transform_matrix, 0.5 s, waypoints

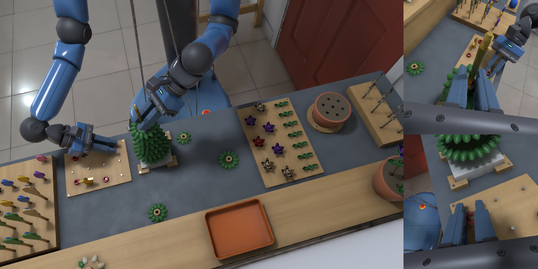R 532 -108 24, -11 79 -60, 99 14 0, 17. L 526 29 209, 51 -61 -60, -77 -64 0, 16. Base. Camera 867 241 883, -43 -7 -90, -12 99 -2
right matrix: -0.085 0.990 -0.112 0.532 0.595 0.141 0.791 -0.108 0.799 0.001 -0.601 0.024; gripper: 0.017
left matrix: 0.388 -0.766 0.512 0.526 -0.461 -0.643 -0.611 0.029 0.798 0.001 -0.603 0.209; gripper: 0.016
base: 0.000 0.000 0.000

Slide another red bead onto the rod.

right gripper: 0.000
left matrix: 0.388 -0.766 0.513 0.526 -0.464 -0.643 -0.609 0.028 0.796 -0.001 -0.605 0.208; gripper: 0.028
